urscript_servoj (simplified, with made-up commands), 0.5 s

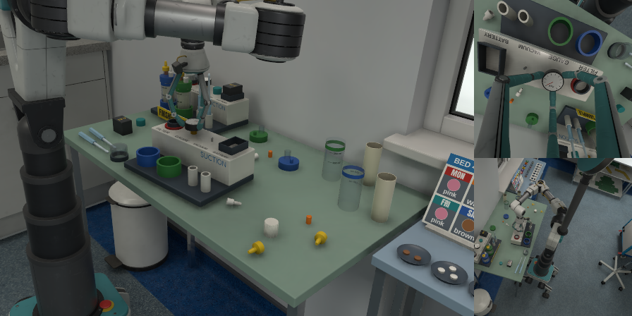R joints 85 43 -91 121 -96 88 167, 374 -92 929, 0 0 -100, -1 100 0, 42, tips 0 -27 199, 23 14 199, -24 13 199. Torso joints 380. Base. Camera -241 -1096 1394, 55 72 -44, 80 -59 3
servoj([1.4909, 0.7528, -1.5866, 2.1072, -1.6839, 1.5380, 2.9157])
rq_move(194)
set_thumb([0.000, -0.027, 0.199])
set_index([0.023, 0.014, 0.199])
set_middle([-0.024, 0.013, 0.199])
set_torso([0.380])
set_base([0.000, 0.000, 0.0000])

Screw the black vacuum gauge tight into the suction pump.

servoj([1.4910, 0.7525, -1.5859, 2.1045, -1.6818, 1.5372, 2.9127])
rq_move(173)
set_thumb([0.000, -0.035, 0.200])
set_index([0.029, 0.017, 0.199])
set_middle([-0.030, 0.017, 0.200])
set_base([0.000, 0.000, 0.0003])
